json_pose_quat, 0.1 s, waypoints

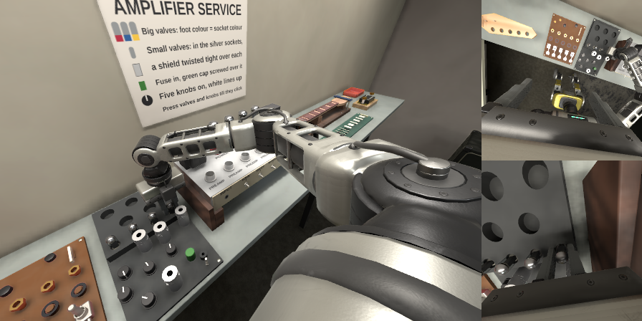R 495 -185 39, 0 0 -100, -9 -100 0, 23. L 373 155 578, 0 0 -100, 0 -100 0, 110. Base. Head -48 38. Camera 98 -64 497, 53 -59 -61, -74 -67 0
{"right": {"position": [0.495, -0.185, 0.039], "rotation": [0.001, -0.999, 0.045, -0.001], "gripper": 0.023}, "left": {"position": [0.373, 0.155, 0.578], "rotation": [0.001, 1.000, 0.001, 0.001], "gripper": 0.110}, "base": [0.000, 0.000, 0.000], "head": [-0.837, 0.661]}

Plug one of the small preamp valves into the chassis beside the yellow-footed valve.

{"right": {"position": [0.495, -0.185, 0.040], "rotation": [0.000, -0.999, 0.047, -0.004], "gripper": 0.000}, "head": [-0.825, 0.658]}
